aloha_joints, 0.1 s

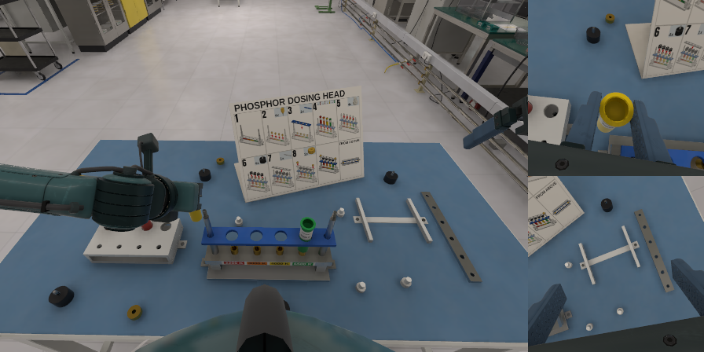R joints 40 81 -18 122 75 -92 -137, 433 -399 365, 49 -9 -87, -17 -99 0, 110. L joints 97 50 -117 133 29 -68 -84, 459 160 222, 71 -8 -70, -11 -99 0, 31. Torso joints 479. Base. Head 0 45. Camera 111 0 610, 71 0 -70, 0 -100 0
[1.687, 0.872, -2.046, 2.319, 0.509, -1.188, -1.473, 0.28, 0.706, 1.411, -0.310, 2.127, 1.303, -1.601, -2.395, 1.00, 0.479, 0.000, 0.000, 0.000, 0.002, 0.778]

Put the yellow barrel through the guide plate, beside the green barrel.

[1.700, 0.722, -1.968, 2.341, 0.593, -1.295, -1.428, 0.01, 0.700, 1.415, -0.310, 2.128, 1.304, -1.593, -2.395, 1.00, 0.481, 0.000, 0.000, 0.000, 0.002, 0.778]
